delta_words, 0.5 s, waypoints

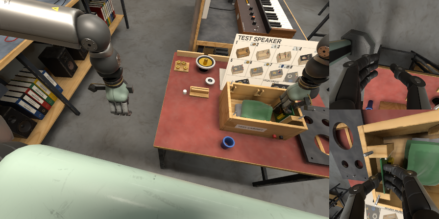R 564 539 351, 27 96 -4, -95 27 18, 0, tips 0 -11 145, 23 6 146, 0 6 146, -23 7 146. L -163 493 322, -1 100 0, 7 0 100, 27, tips 0 23 145, 23 -21 147, 0 -22 147, -23 -21 147. Base. Camera 1473, 0 85 53, 100 0 0

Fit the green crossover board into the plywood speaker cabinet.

R right 0 tipaway 0 open 10t500501500i500512500m500512500r500511500 L tipaway 0t500500500i500501500m500500500r500500500 B500500500
